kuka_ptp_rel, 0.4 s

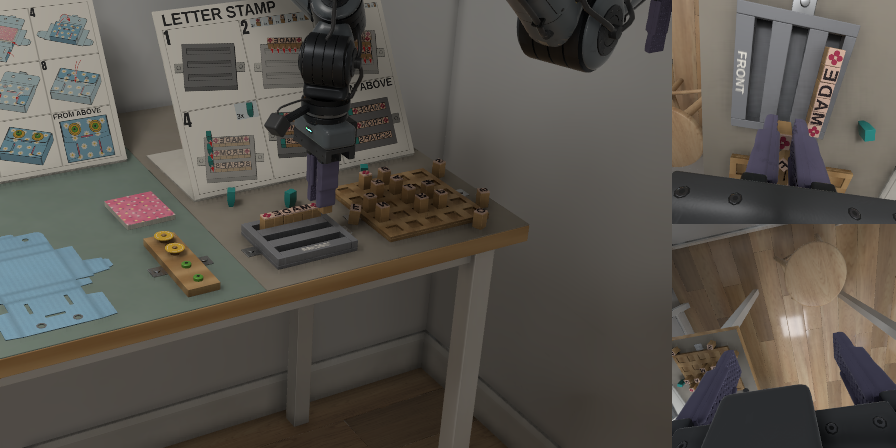R joints 44 -14 -15 63 1 -109 19, 617 -31 317, 0 0 -100, 0 -100 0, 94. L joints 27 55 -82 115 -56 -48 132, 214 232 70, 0 0 -100, 0 100 0, 15. Torso joints 772. Base. Camera -544 -1035 794, 47 75 -46, 86 -50 5

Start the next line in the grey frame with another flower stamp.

L: PTP_REL {A1 -1.12, A2 -1.16, A3 -0.68, A4 -3.75, A5 4.44, A6 0.45, A7 -4.45}
L: GRIP(7.8)
